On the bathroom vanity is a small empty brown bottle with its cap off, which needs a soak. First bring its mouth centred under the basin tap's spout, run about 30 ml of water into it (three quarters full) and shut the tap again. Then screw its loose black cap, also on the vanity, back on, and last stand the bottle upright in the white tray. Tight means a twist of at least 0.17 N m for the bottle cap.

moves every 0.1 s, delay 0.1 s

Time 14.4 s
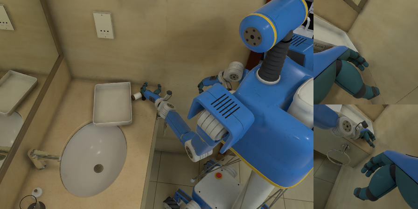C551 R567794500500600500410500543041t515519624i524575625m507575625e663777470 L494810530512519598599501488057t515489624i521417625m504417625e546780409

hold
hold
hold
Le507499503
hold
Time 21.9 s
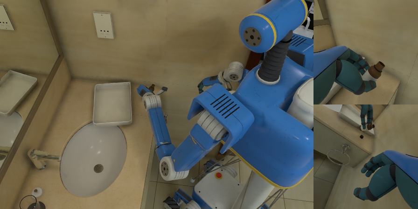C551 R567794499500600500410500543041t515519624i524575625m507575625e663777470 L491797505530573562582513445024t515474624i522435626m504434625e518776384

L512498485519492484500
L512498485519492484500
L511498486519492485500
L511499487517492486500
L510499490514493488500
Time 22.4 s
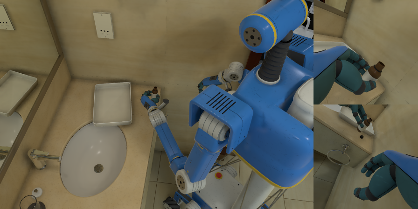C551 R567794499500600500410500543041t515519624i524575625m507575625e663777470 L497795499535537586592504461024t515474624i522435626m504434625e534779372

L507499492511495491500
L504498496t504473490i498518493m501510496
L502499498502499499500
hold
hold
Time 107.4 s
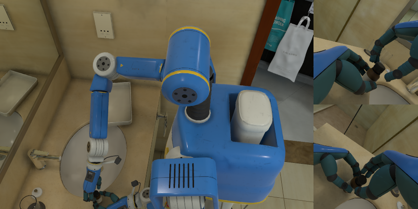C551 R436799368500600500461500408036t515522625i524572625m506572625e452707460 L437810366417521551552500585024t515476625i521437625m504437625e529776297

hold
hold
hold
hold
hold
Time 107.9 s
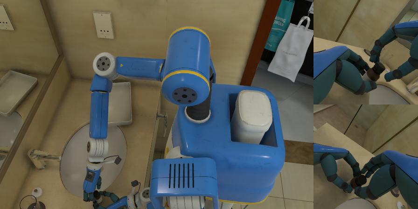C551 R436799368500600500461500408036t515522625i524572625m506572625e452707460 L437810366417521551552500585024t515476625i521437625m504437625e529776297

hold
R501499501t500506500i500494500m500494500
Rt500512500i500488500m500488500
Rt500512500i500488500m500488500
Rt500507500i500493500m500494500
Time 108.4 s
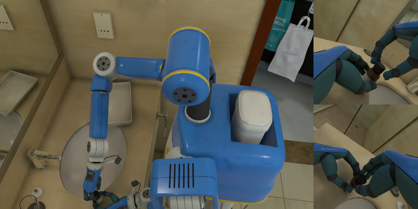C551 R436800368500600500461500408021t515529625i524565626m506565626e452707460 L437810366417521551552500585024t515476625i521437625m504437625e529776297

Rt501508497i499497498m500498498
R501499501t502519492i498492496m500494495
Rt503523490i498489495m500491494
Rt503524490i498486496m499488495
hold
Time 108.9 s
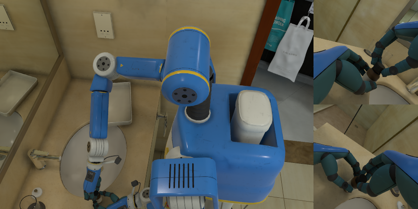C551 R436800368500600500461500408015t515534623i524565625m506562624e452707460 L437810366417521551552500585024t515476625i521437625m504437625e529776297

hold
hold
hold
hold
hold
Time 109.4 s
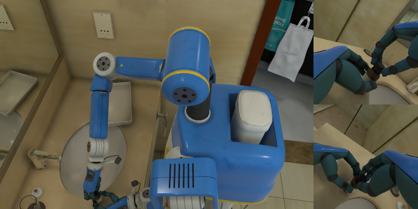C551 R436800368500600500461500408014t515534623i524564626m505562625e452707460 L437810366417521551552500585024t515476625i521437625m504437625e529776297

hold
hold
hold
hold
hold
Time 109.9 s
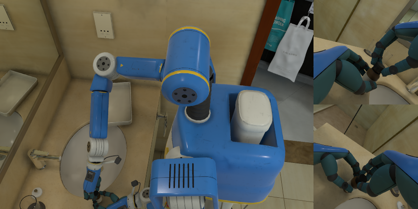C551 R436800368500600500461500408014t515534623i524564626m505561624e452707461 L437810366417521551552500585024t515476625i521437625m504437625e529776297

hold
hold
hold
hold
hold
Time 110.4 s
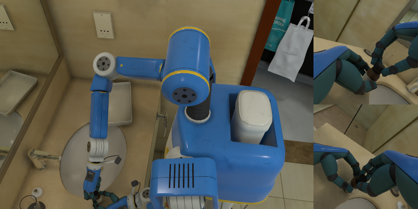C551 R436800368500600500461500408014t515534623i524564626m505561624e452707461 L437810366417521551552500585024t515476625i521437625m504437625e529776297

R501499500500509500500
R501499501500519500500e507526510
R502499502500524500500
R501499501500523500500t504523491i497486495m500488495
R500498501500515500500t506527489i497484494m500486494
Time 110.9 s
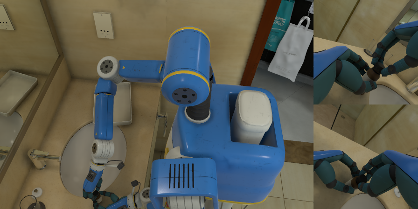C551 R436800368501600499438500421013t512534623i524563625m505562625e455715464 L437810366417521552553500585024t515476625i521437625m504437625e529776297

Rt507530487i497483494m500485493
Rt509533485i497481493m500483492
Ri496481493m500482492
hold
Rt509533484
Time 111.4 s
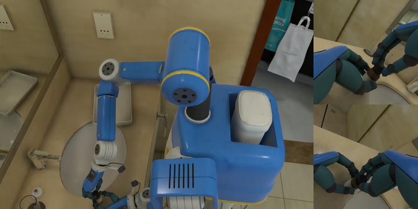C551 R436800368500600499432500427012t510535623i526562625m507562625e456720464 L437810366417521552553500585024t515476625i521437625m504437625e529776297

hold
hold
hold
hold
hold
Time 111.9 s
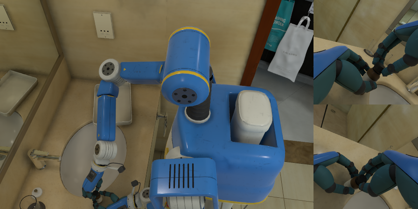C551 R436800368500600499432500427013t510535623i525563625m507562625e456720464 L437810366417521551553500585024t515476625i521437625m504437625e529776297

hold
hold
hold
hold
hold
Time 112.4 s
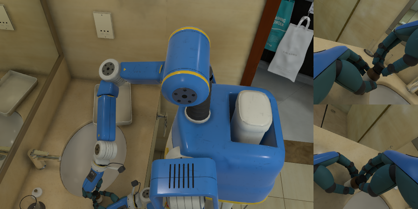C551 R436800368500600499432500427013t510535623i525563625m507562625e456720464 L437810366417521551553500585024t515476625i521437625m504437625e529776297

hold
hold
hold
hold
R502499501501504500500
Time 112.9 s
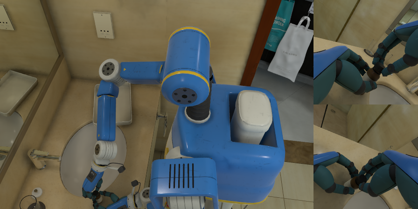C551 R436800368500600499432500427013t510535623i525563625m507562625e456720464 L437810366417521551552500585024t515476625i521437625m504437625e529776297

R502499501501509500500
R502499500500511500500
R501498501500510500500
R501498501500507500500
hold
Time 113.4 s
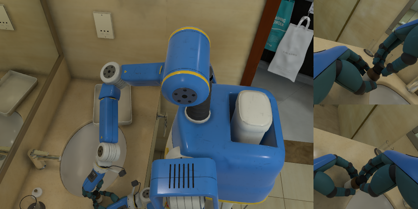C551 R436800368500600499422500437012t508535623i525562625m508562625e457723464 L437810366417521552553500585024t515476625i521437625m504437625e529776297

Rt512534484i496481493m497481491
R501498501501500500500
hold
Rt511532485
hold
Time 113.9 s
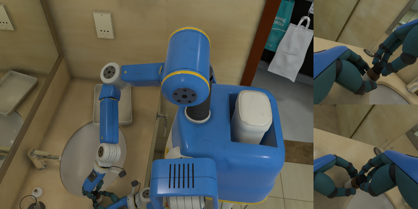C551 R436800368500600499421500438009t508537623i526563626m503559625e457724463 L437810366417521552553500585024t515476625i521437625m504437625e529776297

Rt510530487m502485493
hold
Rt510528488i495481493m502486493
R501499501i495482494
Rt508523491i496484495m500488494
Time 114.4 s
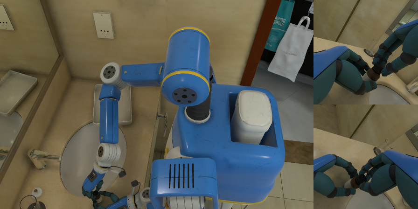C551 R436800368500600500421500438010t509536623i526563626m506559625e457724463 L437810366417521551553500585024t515476625i521437625m504437625e529776297

Rt508520493i496485495m499489495
Rt508522492i496484495m499488495
Rt508524491i496484495
hold
Rt508523491
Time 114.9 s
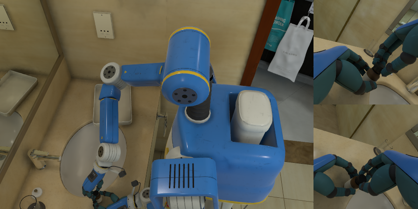C551 R436800368500600500421500438011t510536624i526563626m505559625e457724463 L437810366417521551553500585024t515476625i521437625m504437625e529776297

Rt507522492
Rm500489495
Rt507521492i495485495
hold
hold
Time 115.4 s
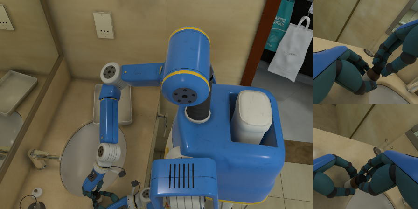C551 R436800368500600500421500438011t510535624i526563626m506559625e457724463 L437810366417521551553500585024t515476625i521437625m504437625e529776297

hold
hold
hold
hold
hold
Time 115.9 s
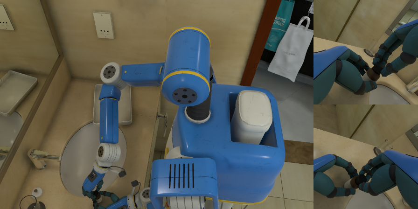C551 R436800368500600500421500438011t510535624i525563626m506559625e457724463 L437810366417521551553500585024t515476625i521437625m504437625e529776297

hold
hold
hold
R501498501t504512497i498492498m500494498
R501497501t500501500i500499500m500499500
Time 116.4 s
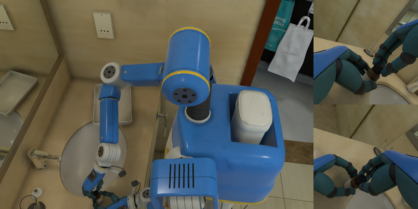C551 R436800368500600500421500438011t510535624i525563626m506559625e457724463 L437810366417521552553500585024t515476625i521437625m504437625e529776297

Rt500501500m500499500
Rt500501500i500499500
Rm500498499
R501498500
Rt501503499i499498499
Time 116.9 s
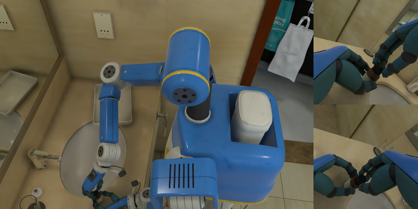C551 R436799368500600500421500438014t509533624i526565627m506561626e457724463 L437810366417521551553500585024t515476625i521437625m504437625e529776297

hold
Ri498497499m500497499
Rt501503499
Rt501504499m500496498
Ri499496499
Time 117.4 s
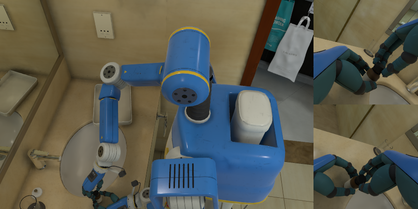C551 R436799368500600500421500438014t509534624i525565627m506560626e457724463 L437810366417521551553500585024t515476625i521437625m504437625e529776297

Rm500496498
Rt501505498i499495499m500496498
Rt506505499i498493498
Rt506508498i498492498
Rt506512497i498490497m500494498
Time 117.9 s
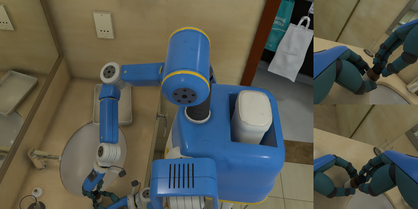C551 R436799368500600500421500438013t510534624i525564626m506560625e457724463 L437810366417521551553500585024t515476625i521437625m504437625e529776297

Rt505515496i498489497 L501499500
Rt504515496
Rt504513496
Rt504511497i497490497
Rt504509497i497491497m500496498
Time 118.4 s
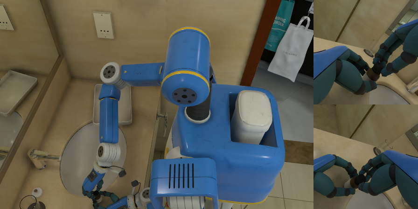C551 R436799368500600500421500438012t511535624i526564627m506559626e457724463 L437810366417521551553500585024t515476625i521437625m504437625e529776297

Rt504508498i497492498
Rt503508498m500497498
Ri498492498
Rt503509498
Rt503510498
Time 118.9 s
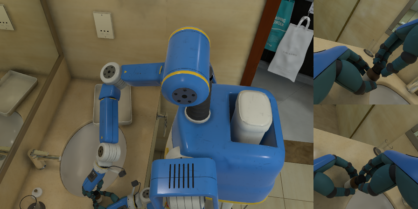C551 R436799368500600500421500438013t511534624i525564627m506559625e457724463 L437810366417521551553500585024t515476625i521437625m504437625e529776297

hold
hold
Rt503509498
Rt503507498i498493498m500497499
Rt503506498
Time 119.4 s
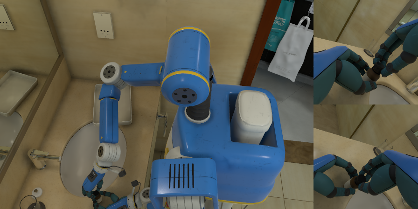C551 R436799368500600500421500438013t510534624i525564627m506559625e457724463 L437810366417521551553500585024t515476625i521437625m504437625e529776297

Ri499494498m501498499
Rt503506498
Rt503508498i499493498m500497499
Rt502508498
Rt502510498i498492498m500496499
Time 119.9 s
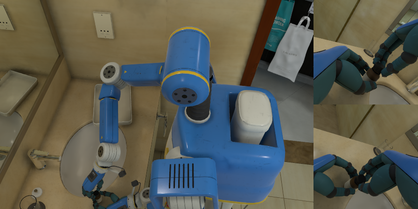C551 R436799368500600500421500438013t511534624i525564626m506560625e457724463 L437810366417521551553500585024t515476625i521437625m504437625e529776297

hold
hold
Rt502508498
Rt502506498i498493498m500497499
Rt503505499m500498499
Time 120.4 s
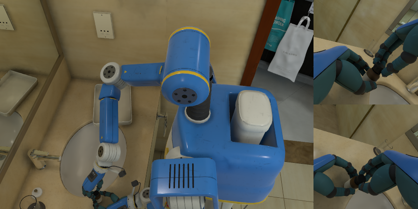C551 R436799368500600500421500438013t510534624i526564626m507560626e457724463 L437810366417521551553500585024t515476625i521437625m504437625e529776297

Rt503504499i498494499
Ri498495499
hold
hold
hold
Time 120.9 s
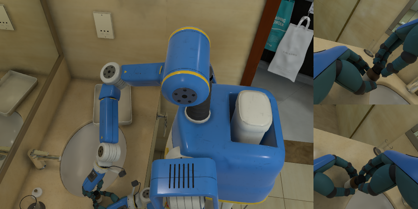C551 R436799368500600500421500438014t511533624i525564627m507560626e457724463 L437810366417521551553500585024t515476625i521437625m504437625e529776297

hold
hold
hold
hold
hold
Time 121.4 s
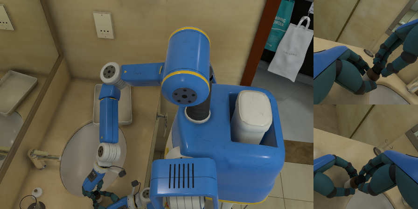C551 R436799368500600500421500438014t511533624i525564627m507560626e457724463 L437810366417521551553500585024t515476625i521437625m504437625e529776297

hold
hold
hold
hold
hold
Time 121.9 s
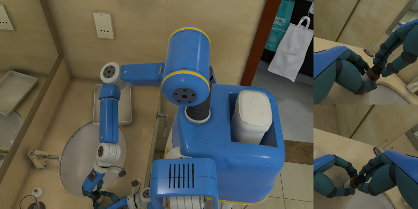C551 R436799368500600500421500438014t511533624i525564627m507560626e457724463 L437810366417521551553500585024t515476625i521437625m504437625e529776297

hold
hold
hold
hold
hold
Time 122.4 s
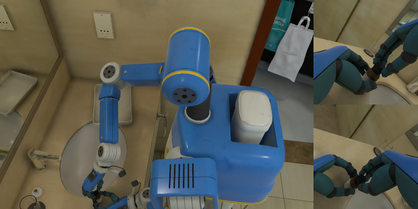C551 R436799368500600500421500438014t511533624i525564627m507560626e457724463 L437810366417521551553500585024t515476625i521437625m504437625e529776297

hold
hold
hold
hold
hold
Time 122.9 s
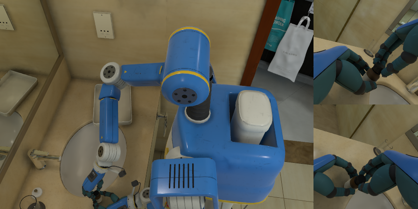C551 R436799368500600500421500438014t511533624i525564627m507560626e457724463 L437810366417521551553500585024t515476625i521437625m504437625e529776297

hold
hold
hold
hold
hold
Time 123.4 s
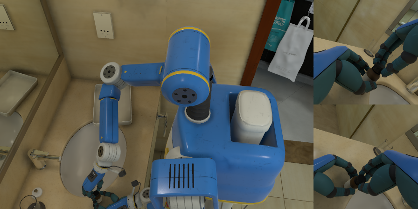C551 R436799368500600500421500438014t511533624i525564627m507560626e457724463 L437810366417521551553500585024t515476625i521437625m504437625e529776297

hold
hold
hold
hold
hold
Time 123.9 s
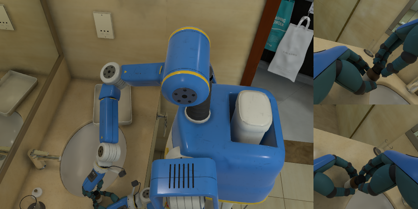C551 R436799368500600500421500438014t511533624i525564627m507560626e457724463 L437810366417521551553500585024t515476625i521437625m504437625e529776297

hold
R502499501
R502499502
R502499502
hold
